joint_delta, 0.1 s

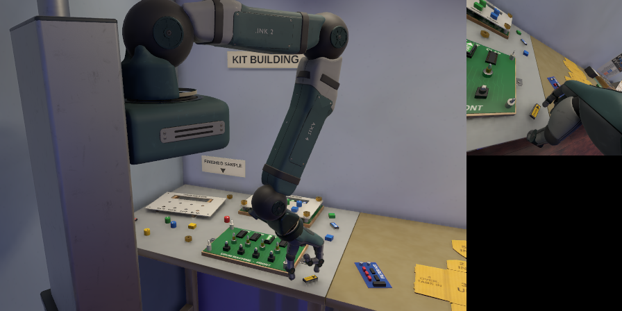R joints 9 84 122 -63 3, 390 -38 39, 1 3 -100, 98 -20 0, 37, tips 15 11 124, 15 82 126, 7 44 74. Torso joints 901. Base. Camera -223 -601 550, 56 79 -26, 81 -58 -1

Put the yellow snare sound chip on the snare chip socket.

R492509458533500495t500504500i500495500m499500500 B500500500
